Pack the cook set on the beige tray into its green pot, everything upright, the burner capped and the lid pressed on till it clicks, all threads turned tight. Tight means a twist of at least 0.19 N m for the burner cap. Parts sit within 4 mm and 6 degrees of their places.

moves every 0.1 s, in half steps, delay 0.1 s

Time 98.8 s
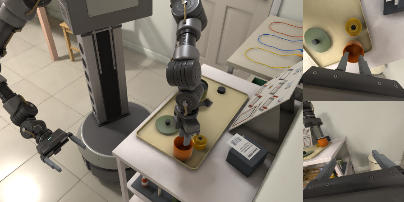C544 R429708390581508442442500418110e337657460 L529694399500600500529500404030e532604457

L500526500
L500536500
L500534500
L498526499
L500520500500500500516
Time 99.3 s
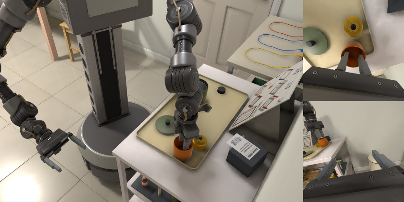C544 R429708390581508442442500418110e337657460 L529701399500600500530500404030e527610457

hold
hold
hold
hold
hold
L502484501500498500500
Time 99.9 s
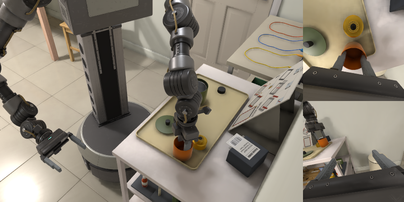C544 R429708390581508442442500418110e337657460 L529702399500600500529500404045e525611457

L500466503
L503444505500494500500
L505434517500488500500
L512440540500482500500e603442521
L519456566500478500500e621444538
